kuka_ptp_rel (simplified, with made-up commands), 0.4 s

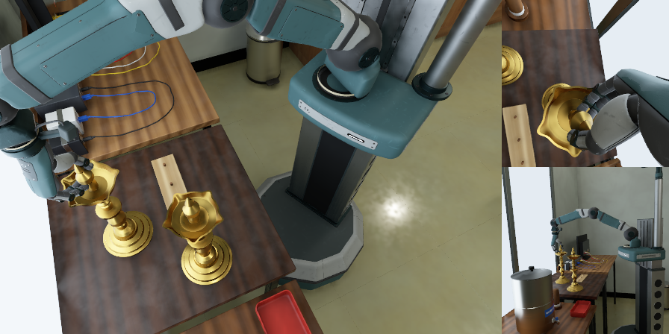R joints 24 52 54 74 -37, 608 -256 298, -59 -13 -80, 78 18 -60, 26, tips 15 27 123, 21 68 125, 4 68 125. Torso joints 697. Base. Camera 670 218 855, -43 -35 -83, -64 77 1

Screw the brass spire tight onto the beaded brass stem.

PTP_REL {A1 2.74, A2 -1.52, A3 2.84, A4 -1.31, A5 45.83}
GRIP(10.8)
